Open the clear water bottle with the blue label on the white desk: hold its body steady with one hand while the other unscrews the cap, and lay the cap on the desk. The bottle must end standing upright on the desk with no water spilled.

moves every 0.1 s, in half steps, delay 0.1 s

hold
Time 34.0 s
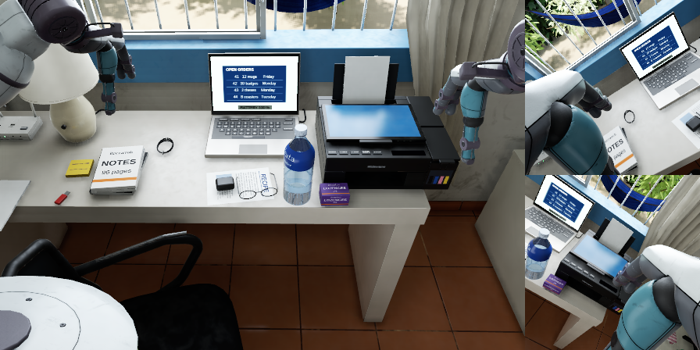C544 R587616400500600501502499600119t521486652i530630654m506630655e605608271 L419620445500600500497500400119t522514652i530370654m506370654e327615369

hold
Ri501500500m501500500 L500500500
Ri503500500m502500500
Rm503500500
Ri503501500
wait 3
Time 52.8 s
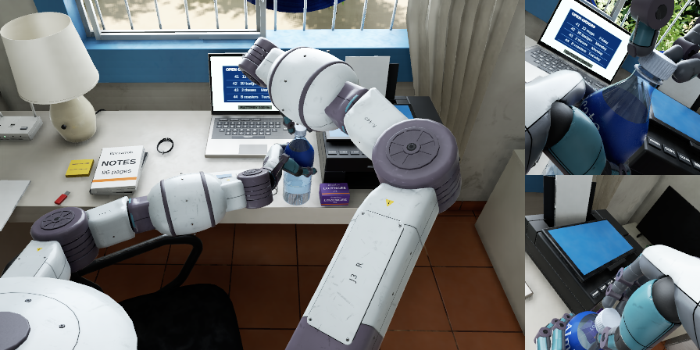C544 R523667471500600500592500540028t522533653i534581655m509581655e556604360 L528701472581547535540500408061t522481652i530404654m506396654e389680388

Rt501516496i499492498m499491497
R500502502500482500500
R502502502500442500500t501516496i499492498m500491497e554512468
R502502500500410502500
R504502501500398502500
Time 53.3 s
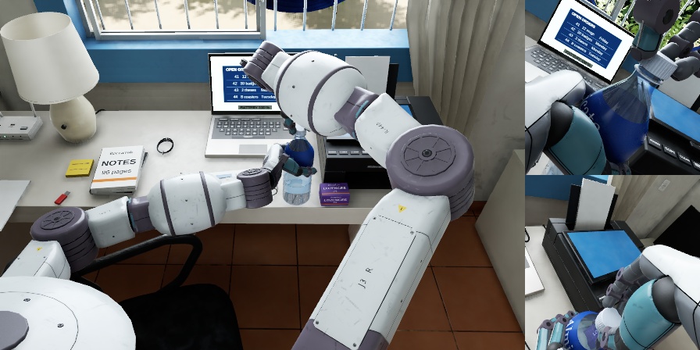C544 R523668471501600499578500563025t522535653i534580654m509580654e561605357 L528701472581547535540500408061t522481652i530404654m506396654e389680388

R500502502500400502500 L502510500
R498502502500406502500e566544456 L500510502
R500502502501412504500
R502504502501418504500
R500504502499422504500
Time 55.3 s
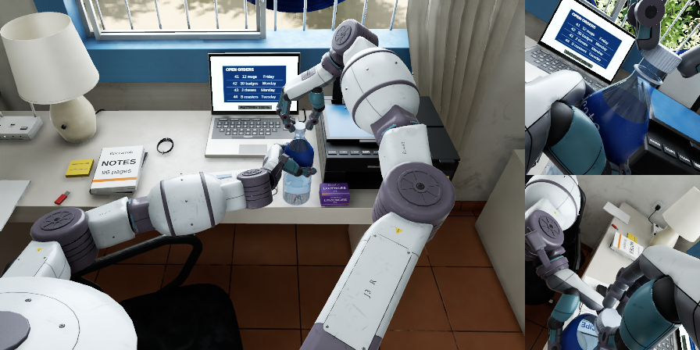C544 R523666471500600500400500508025t522534653i534580654m509579654e561630366 L528701472581547535540500408060t522481652i530404654m506396654e389681388

R500484500504506501500 L502506502t499484498i500509499m501507499e502496500
R502464498510512500500 L502500502t500501500i500500501m500500501e500492502
R523444494514516500500 L502498500i500499500m500499500
R550440492514516500500 Lt500499500
R577464490510510502500 Lt500498500m500500499
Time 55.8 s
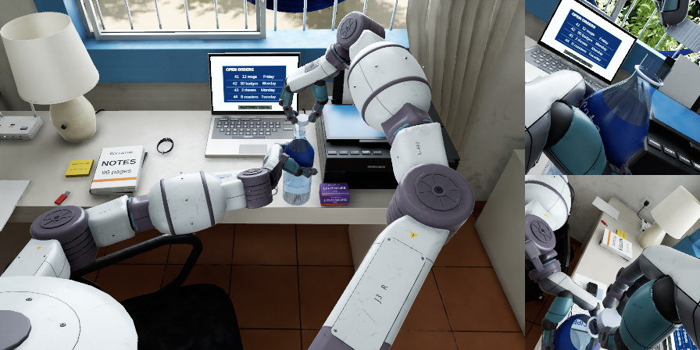C544 R527657471500600507401499517025t522534653i534580654m509579654e566628361 L528701473581547535540500408067t522485652i530401654m506394654e389680388

R593502491 Lt500499500i500499500m500499500
R599530491 Lt500504500i500494500m500495500
R594542493 Lt500509500i500489500m499490500
R588550492500500500500 Lt500514500i500486500m499488500
R584558491 Lt500512501i500484500m500489501
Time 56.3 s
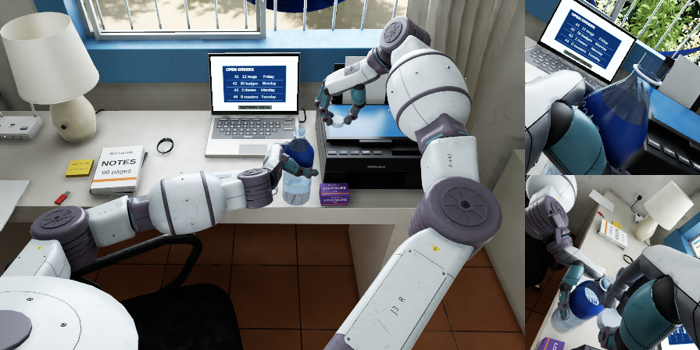C544 R551661469500599510402498519025t522534653i534580654m509579654e574629355 L529701473581547535540500408082t521491653i530392654m506386654e389680388

R580564495e515536492 Lt500510500m500491500e500498500
R576572496 Lt500506500i500495500m500494500
R568576495 Lt500503500m500497500
R563580496 Lm500501500
R557584497
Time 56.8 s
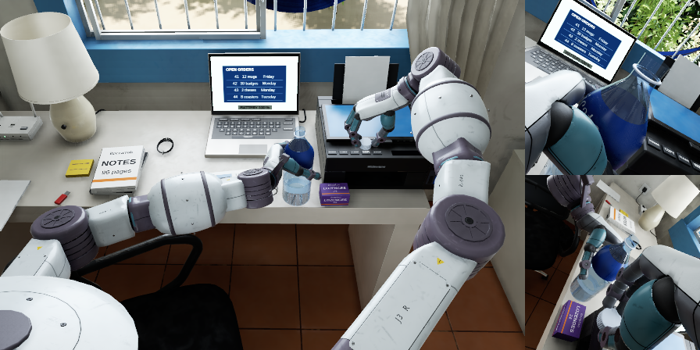C544 R571679466500599510402498519025t522534653i534580654m509579654e578637353 L529701473581547535540500408107t521504653i530379654m506375655e389679388

R551588498 Li500501500m500503500
R543592499 Lm500503500
R536596500500500500500 Lm500503500
R528598502 L488494496
R521600505 L472484487
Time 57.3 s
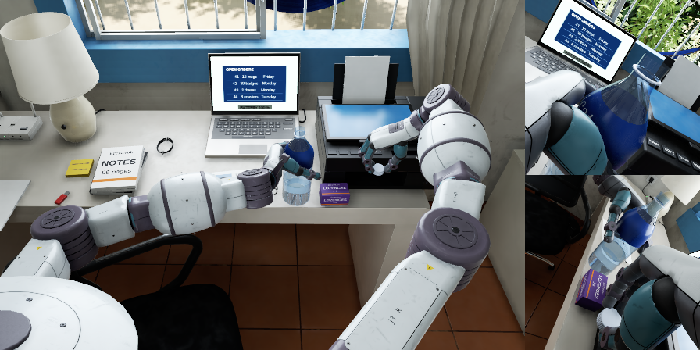C544 R582701466500599510402498519025t522534653i534580654m509579654e577648355 L529701472581547536540500408105t521504653i530380654m506379654e389679388

R513592506 L453472480
R507580505 L440464472e431484499
R503566505 L430458469e421476498
R501556504 L428458468e422476496
R501544504 L430460469e422480492
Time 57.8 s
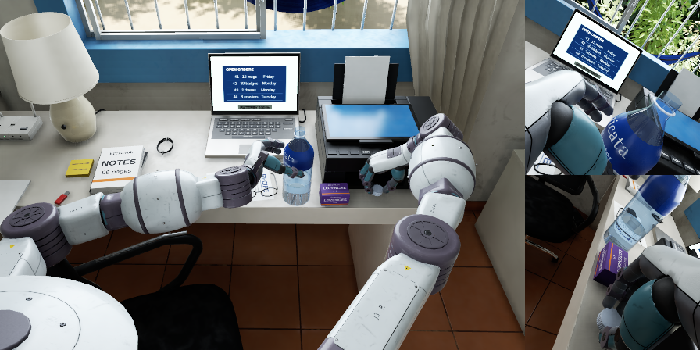C544 R586725467500599510402498519025t522534653i534580654m509579654e571659360 L514692466581547536541500409104t521504653i530380654m506379654e374677388

R501532504 L432460469e427480490
R499522504t500517495m500493498 L442464472e437480490
R500514502 L457474479e453484492
R500506502 L476486488
L492496497
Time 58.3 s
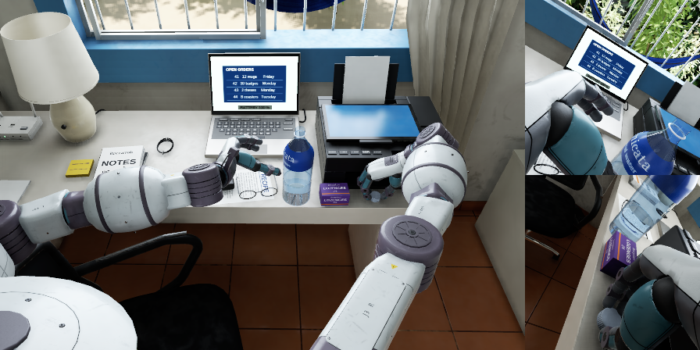C544 R586732468500599510402498519025t521535653i534580654m509580655e566663364 L499683459581547536540500409104t521504653i530380654m506379654e357672386

hold
hold
Rt502514496i499493498m500493497 L500500502
R500504500t501506499i499497499m500497499
Rt500499500i500501500m499500500
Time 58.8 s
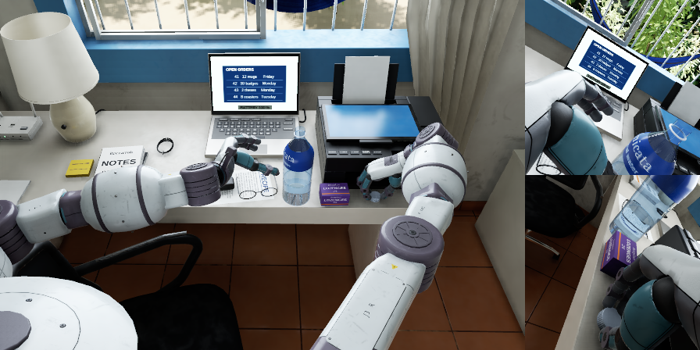C544 R586732468500599510402498519025t521535653i534580654m509580655e566663363 L498683459581547536540500408104t521504653i530380654m506379654e356672385

Rm500501500
Ri500501500
Rt500499500i500501500m500501500
Rt500498500i500502500m500502500
Rt500494500i500507500m500508500
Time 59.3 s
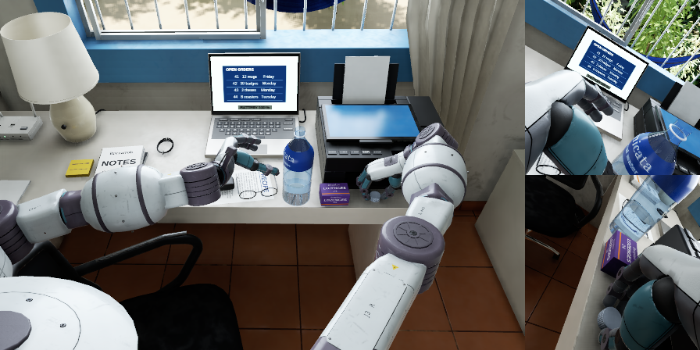C544 R586732468500599510402498519029t521533653i534582654m509582655e567663363 L498683459581547535540500408104t521504653i530380654m506379654e356672385

Rt501491500i500508500m500510499
Rt501490500m500506499
Rt501492500
hold
R500498500t501497501
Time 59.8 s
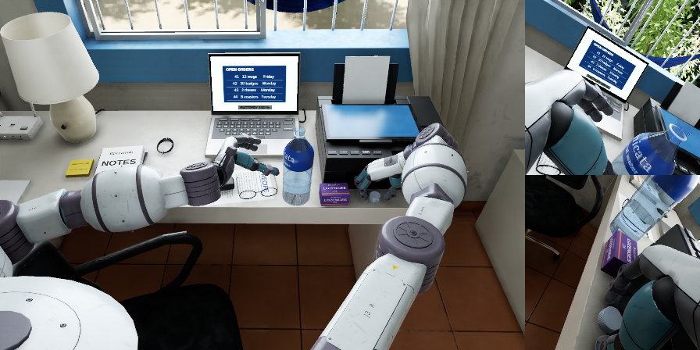C544 R586732468500599510402498519048t521522653i534590654m509591654e567663363 L498683459581547535540500408104t521504653i530380654m506379654e356672385

R500482498t501499501
R501462496t500503500
R502432488t499505500
R501410484 L500498498
R501398480t500503500
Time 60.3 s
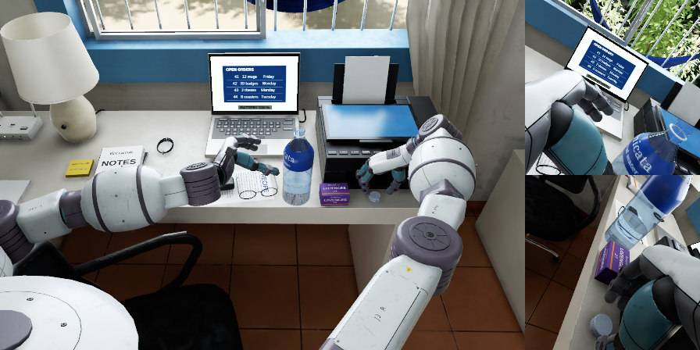C544 R586722466501599510402499519047t521524653i534590654m509591654e572659359 L498683459581547535540500408104t521504653i530380654m506379654e356672385

R500400478
R499416480
R501438484
R500468490
R501490496
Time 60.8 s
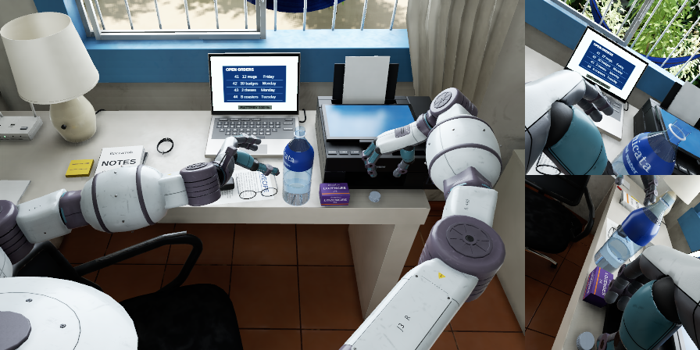C544 R586701462501599511402498519045t521525653i534590654m509591654e582648350 L498683459581547535540500408104t521504653i530380654m506379654e356672385

R500500500
hold
hold
hold
hold
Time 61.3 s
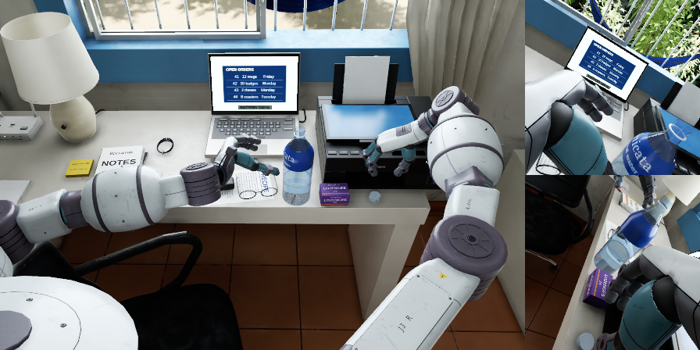C544 R586700461500599510402498519045t521525653i534590654m509591654e582647350 L498683459581547535540500408104t521504653i530380654m506379654e356672385

R498498500
R496498499
hold
hold
hold
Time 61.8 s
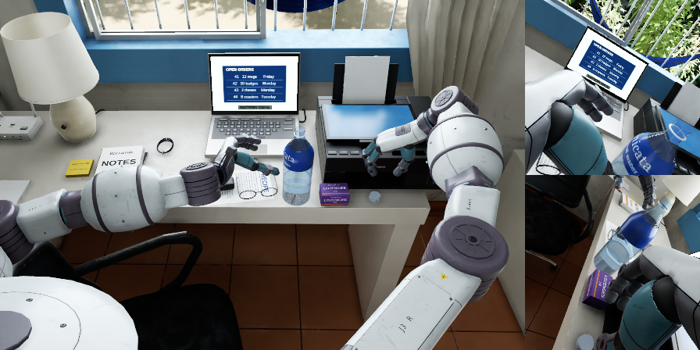C544 R585700461500599510402498519045t521525653i534590654m509591654e582647349 L498683459581547535540500408104t521504653i530380654m506379654e356672385

hold
hold
hold
hold
hold
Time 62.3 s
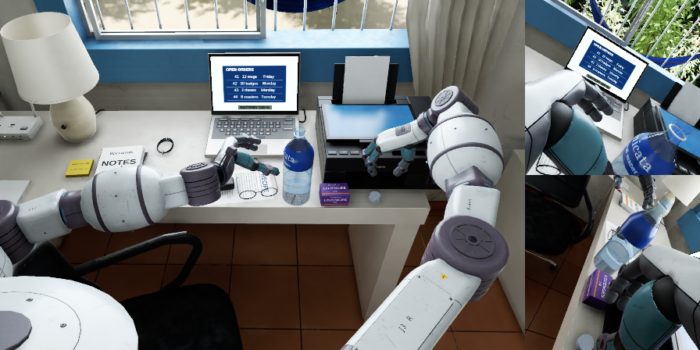C544 R585700461500599510402498519045t521525653i534590654m509591654e582647349 L498683459581547535540500408104t521504653i530380654m506379654e356672385

hold
hold
hold
hold
hold
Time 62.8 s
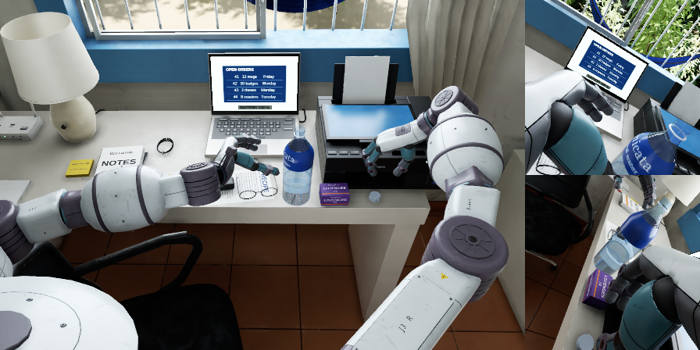C544 R585700461500599510402498519045t521525653i534590654m509591654e582647349 L498683459581547535540500408104t521504653i530380654m506379654e356672385

hold
hold
hold
hold
hold
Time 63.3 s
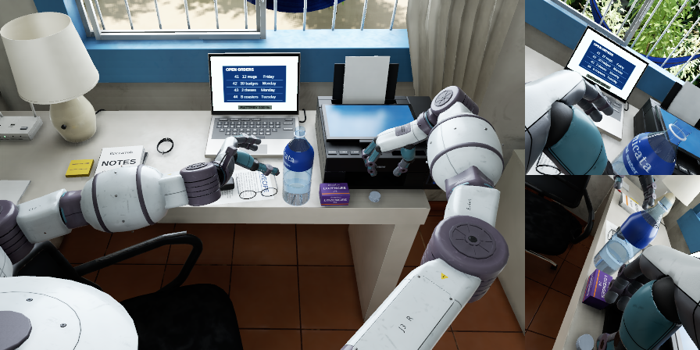C544 R585700461500599510402498519045t521525653i534590654m509591654e582647349 L498683459581547535540500408104t521504653i530380654m506379654e356672385

done
